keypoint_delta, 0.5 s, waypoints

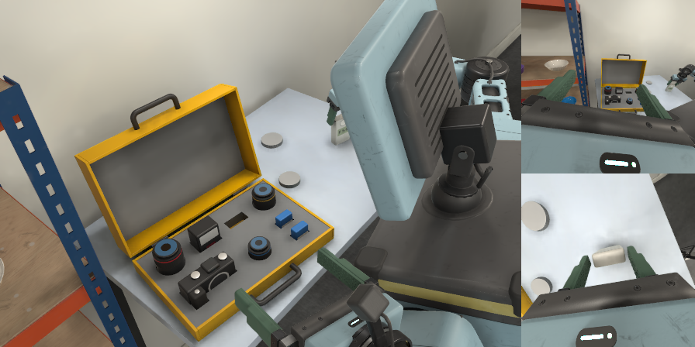R 165 867 1259, -17 94 28, 85 0 52, 67. L -9 473 365, -60 9 80, 80 17 58, 110. Base. Camera 961, -6 65 76, 100 8 0

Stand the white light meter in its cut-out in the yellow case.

R501516501499500500499500500 L500500500 B500500500
